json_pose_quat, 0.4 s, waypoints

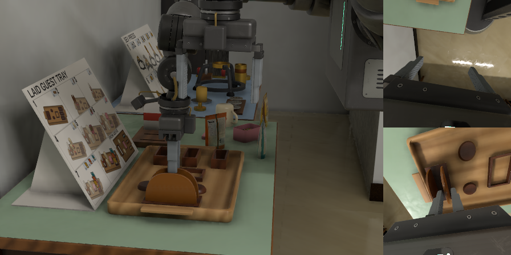R 468 43 98, 0 0 -100, -4 -100 0, 20. L 360 321 323, 0 0 -100, -99 15 0, 110. Base. Camera 306 1332 546, 9 -96 -27, -99 -10 2
{"right": {"position": [0.468, 0.043, 0.098], "rotation": [0.002, -1.000, 0.021, 0.000], "gripper": 0.020}, "left": {"position": [0.360, 0.321, 0.323], "rotation": [0.000, 0.652, -0.758, -0.002], "gripper": 0.110}, "base": [0.000, 0.000, 0.000]}

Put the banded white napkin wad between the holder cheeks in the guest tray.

{"right": {"position": [0.483, -0.034, 0.129], "gripper": 0.050}, "left": {"position": [0.360, 0.321, 0.324]}}
